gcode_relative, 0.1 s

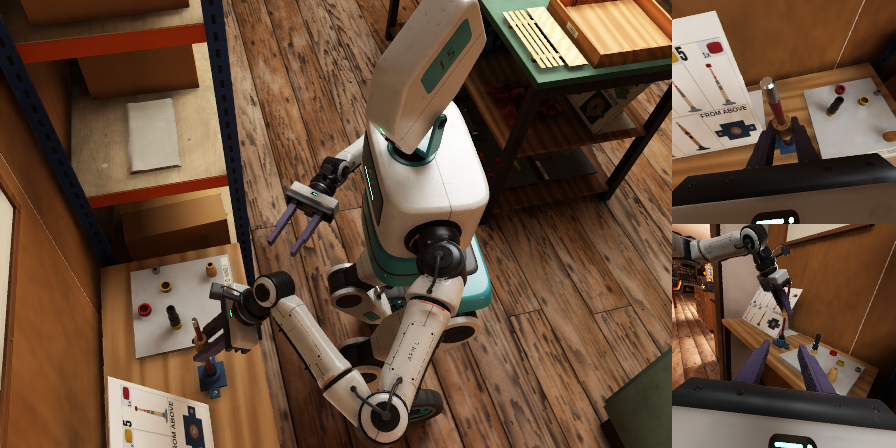R 342 6 140, 60 80 -10, 80 -60 0, 52. L 538 260 159, 63 4 -78, 6 -100 0, 28. Base. Camera 387 796 1311, -12 -58 -81, -99 14 5

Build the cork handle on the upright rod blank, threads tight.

T2 G91 G1 X-0.5 Y-0.1 Z-20.4 A0.0 B0.0 C0.0 S0.0
